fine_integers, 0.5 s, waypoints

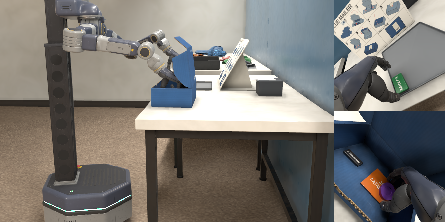R 434 -537 809, 0 0 -100, 100 -2 0, 62, tips 15 8 124, 24 85 126, 6 85 125, -10 41 66, -21 39 59. L 551 83 857, 0 0 -100, -96 26 0, 76, tips 15 -1 125, 23 -92 126, 6 -92 125, -10 -40 66, -21 -39 60. Base. Camera 199 -2081 1090, 13 97 -21, 99 -14 -1
43383,-53683,80900,-22434,-21960,32,6181,1457,849,12441,2412,8538,12574,617,8522,12532,-1008,4065,6570,-2106,3935,5933,55088,8269,85745,19061,-24944,-23,7561,1533,-143,12467,2348,-9169,12576,617,-9239,12542,-977,-4010,6595,-2086,-3883,5963,0,0,0

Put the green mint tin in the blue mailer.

43427,-53683,80901,-22430,-21964,31,6214,1464,859,12443,2406,8582,12572,613,8574,12533,-1012,4067,6589,-2074,3937,5933,55632,8182,80730,19057,-24941,-16,7590,1544,-119,12463,2343,-9179,12558,612,-9259,12543,-986,-4019,6619,-2054,-3887,5968,-3,14,1
